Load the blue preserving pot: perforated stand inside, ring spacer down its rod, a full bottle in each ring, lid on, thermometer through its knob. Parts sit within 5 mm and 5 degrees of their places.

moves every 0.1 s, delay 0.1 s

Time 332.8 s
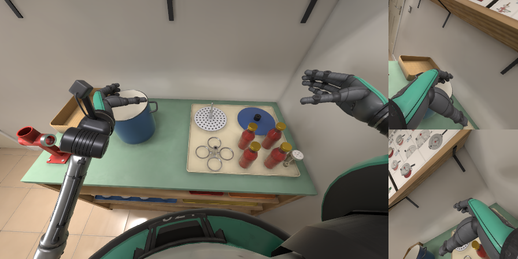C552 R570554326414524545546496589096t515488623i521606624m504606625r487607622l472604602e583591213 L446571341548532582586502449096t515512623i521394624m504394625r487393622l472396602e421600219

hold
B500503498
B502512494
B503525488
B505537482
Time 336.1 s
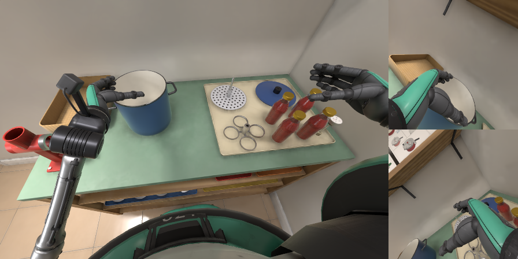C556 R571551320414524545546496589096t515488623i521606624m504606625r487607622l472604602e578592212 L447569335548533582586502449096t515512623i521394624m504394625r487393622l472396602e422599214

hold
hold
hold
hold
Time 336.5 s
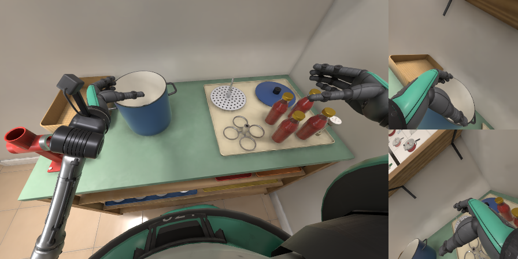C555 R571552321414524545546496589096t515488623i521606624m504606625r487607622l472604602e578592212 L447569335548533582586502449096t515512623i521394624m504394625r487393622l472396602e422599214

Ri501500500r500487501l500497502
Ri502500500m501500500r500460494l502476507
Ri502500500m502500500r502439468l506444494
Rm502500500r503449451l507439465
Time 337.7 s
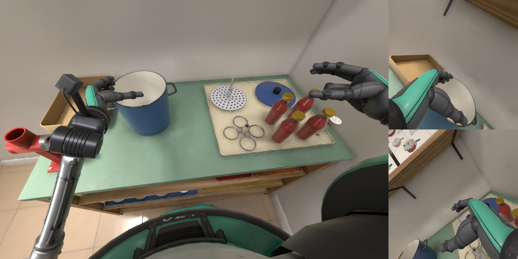C555 R571550322414524545546496589079t515499624i524591626m506595625r490540566l478539559e581592215 L445569335546533582587502450096t515512623i521394624m504394625r487393622l472396602e422599214

R494484530t500512500i500489500m500488500 L478500499500495500500
R491488541t500513500i500488500m500488500 L473500499500493500500
R488497546500499497500t500513500i500489500m500488500 L467500497500491500500e497498493
R487505545499498494500t500511500i500489500m500488500 L463500496500490500500e496498492
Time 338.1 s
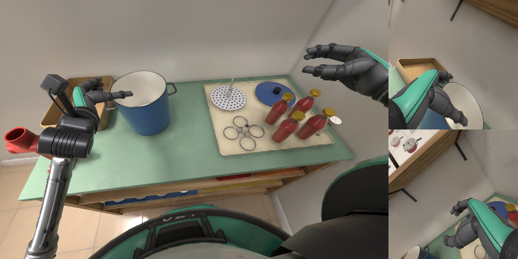C555 R567545337414525544545496589049t515515624i524577626m506581625r490540566l478539559e592590228 L434569334539532586591502459096t515512623i521394624m504394625r487393622l472396602e421598211

R488512539498498490500t500509500i500495500m500489500 L459500494500489500500e496498491
R488515534497497487500t500502500i500496500m500495500 L455500491500488500500e499498490
R489516529496495484500t500503500i500498500m500497500 L451500488500487500500e499498489
R490517526496494482500t500501500 L449500486500486500500e500498488
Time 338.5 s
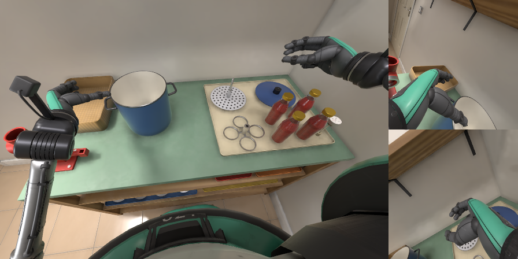C555 R563551351417541538538492592034t515521624i524571626m506571625r490540566l478539559e601584241 L416569331525532591596502473096t515512623i521394624m504394625r487393622l472396602e420597207

R490518525496494481500t500507499i500495499m500495499r500500498l501500499 L448500483500485500500e501498488
R489518525496494481500t500502500i500499500m500499500r499500500l501500500 L449500481500485500500e502498488
R489519524496494481500i500501500 L450500478500485500500e503498488
R489520523496494481500r500500501l500500501 L451500476500485500500e504499488
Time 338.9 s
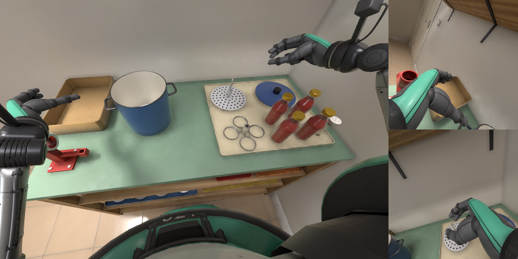C555 R559559361427563528527489596029t515525624i524568625m506569625r490540566l479539559e609574252 L395569324506532594600501493096t515512623i521394624m504394625r487393622l472396602e420596202

R489520523496494481500i500501500 L452500473500485500500
R489520523496494481500 L453500470500486500500
R489520523496494481500 L455500468500486500500e507498487
R489520523496494481500 L457500466500485500500e507498488
